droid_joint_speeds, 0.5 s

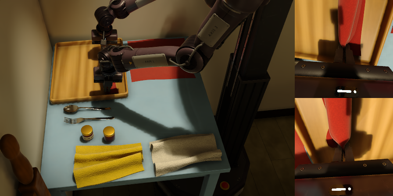R joints 4 11 -7 68 -13 -66 -71, 462 -281 28, 8 -10 -99, 100 1 8, 5. L joints 17 -6 -36 50 -14 -56 -40, 460 -49 27, 12 -16 -98, -99 -2 -12, 4. Torso joints 944. Base. Camera 405 903 1039, -8 -65 -75, -99 12 0

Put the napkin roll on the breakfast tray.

[0.00, 0.00, 0.00, 0.00, 0.00, 0.00, 0.00, 0.71, 0.00, 0.00, 0.01, 0.01, -0.01, -0.01, 0.00, 0.71, 0.000, 0.000, 0.000, 0.000]
